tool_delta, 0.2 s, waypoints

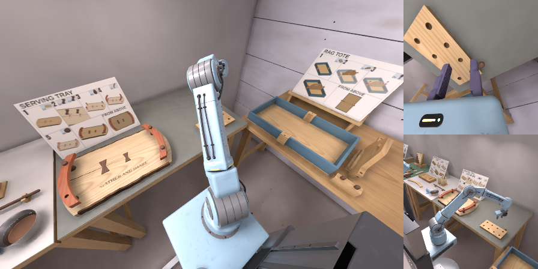R 55 492 721, -19 98 -5, -20 1 98, 37. Base. Camera 616, 0 75 67, 100 0 0

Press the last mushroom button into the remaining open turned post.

R478508499493506532502 B500500500
